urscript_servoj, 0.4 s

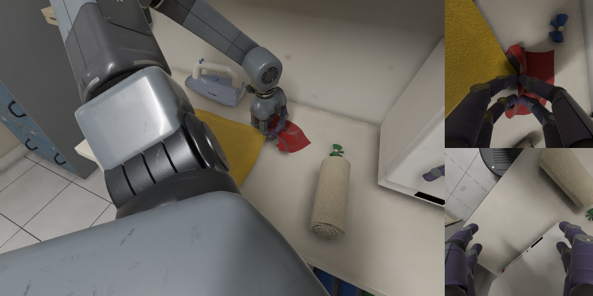R joints 92 13 -83 91 92 -97 -12, 608 105 197, 0 0 -100, 0 100 0, 151, tips 22 -87 176, 22 87 176, -22 87 176, -22 -87 176. L joints 23 125 -61 115 -72 32 10, 423 571 46, 30 8 -95, 92 25 31, 0, tips 22 8 176, 22 -10 177, -22 -10 176, -22 8 177. Torso joints 664. Head 71 49. Camera 75 74 603, 21 62 -75, 95 -32 0
servoj([1.5984, 0.2310, -1.4487, 1.5802, 1.5998, -1.6990, -0.2172]) # right
rq_move(0) # right
set_thumb([0.022, -0.087, 0.176]) # right
set_index([0.022, 0.087, 0.176]) # right
set_middle([-0.022, 0.087, 0.176]) # right
set_ring([-0.022, -0.087, 0.176]) # right
servoj([0.4067, 2.1834, -1.0617, 2.0045, -1.2610, 0.5642, 0.1778]) # left
rq_move(255) # left
set_thumb([0.022, 0.008, 0.176]) # left
set_index([0.022, -0.010, 0.177]) # left
set_middle([-0.022, -0.010, 0.176]) # left
set_ring([-0.022, 0.008, 0.177]) # left
set_torso([0.664])
set_head([1.2437, 0.8534])

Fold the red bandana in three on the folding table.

servoj([0.4469, 2.2160, -1.1221, 2.0146, -1.2109, 0.5837, 0.0935]) # left
set_thumb([0.022, -0.017, 0.163]) # left
set_index([0.022, 0.026, 0.156]) # left
set_middle([-0.022, 0.025, 0.156]) # left
set_ring([-0.022, -0.026, 0.156]) # left
